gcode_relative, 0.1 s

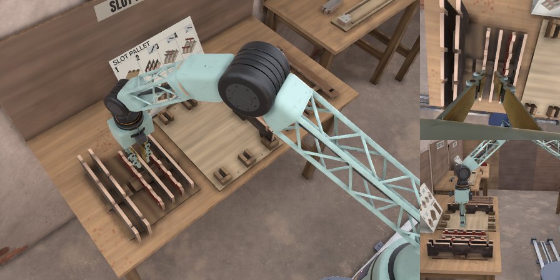R 913 353 959, 0 -1 -100, -1 -100 1, 24. Base. Camera 185 649 2171, 43 -37 -83, -64 -76 1

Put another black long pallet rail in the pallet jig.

G91 G1 X0.8 Y22.7 Z-1.7
